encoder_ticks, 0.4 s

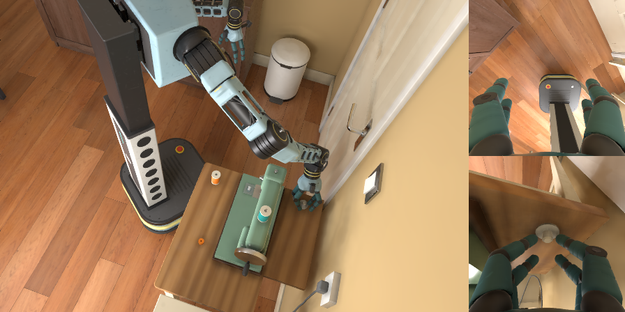R joints 23 63 -61 62 53 -67 46, 297 -605 29, -29 -41 -87, 81 -58 0, 26, tips 19 -21 131, 19 21 131, -19 21 131, -19 -21 131. L joints 23 21 -40 94 31 -97 129, 437 136 120, 0 0 -100, 0 -100 0, 112, tips 19 66 131, 19 -66 131, -19 -66 131, -19 66 131. Torso joints 791. Base. Camera -312 -855 1308, 33 38 -86, 83 -54 8
2307,2763,1348,2755,2647,1289,2576,26,19,-21,131,19,21,131,-19,21,131,-19,-21,131,2304,2291,1588,3115,2396,939,3518,112,19,66,131,19,-66,131,-19,-66,131,-19,66,131,791,0,0,2048

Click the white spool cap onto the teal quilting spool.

2308,2760,1349,2750,2646,1291,2574,16,19,-16,131,19,17,131,-19,15,130,-19,-16,131,2304,2291,1588,3115,2396,939,3518,112,19,66,131,19,-66,131,-19,-66,131,-19,66,131,791,0,0,2048
